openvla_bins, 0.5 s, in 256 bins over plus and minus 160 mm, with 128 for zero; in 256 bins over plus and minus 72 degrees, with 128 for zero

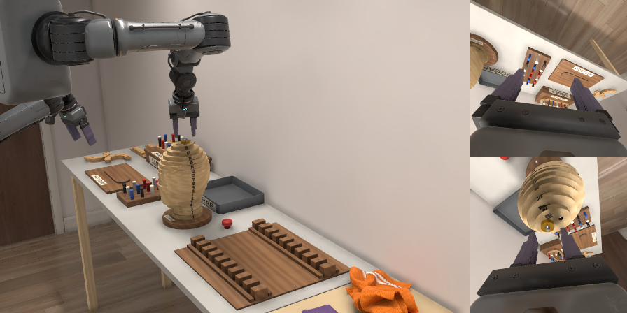R -166 -81 1979, -2 79 62, -98 9 -15, 46. L -534 -63 2116, 28 81 51, -70 -19 69, 94. Base. Camera 818, -4 -95 -30

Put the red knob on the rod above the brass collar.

161 147 109 121 115 117 125 128 128 128 128 128 128 255 128 128 128
